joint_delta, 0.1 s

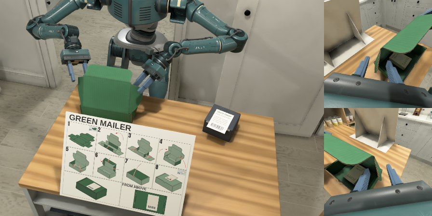R joints 44 47 -45 126 37 -60 17, 514 -115 1039, 74 44 -50, 62 -75 25, 48. L joints 71 60 -75 122 54 -43 11, 515 128 1041, 65 -52 -55, -74 -59 -32, 48. Torso joints 414. Base. Camera 1468 366 1895, -71 -10 -70, -19 98 5

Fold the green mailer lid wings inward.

R498494501500490496510460 L500497501498498497503460 B500500500
